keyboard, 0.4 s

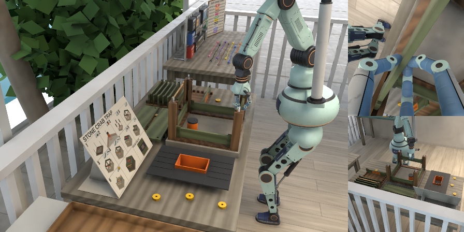R 363 765 1541, 7 100 0, -95 7 31, 5, tips 0 -16 146, 8 6 143, -3 6 145. Base. Camera 951, 1 47 88, 100 -3 0

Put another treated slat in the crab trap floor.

> f71 x5
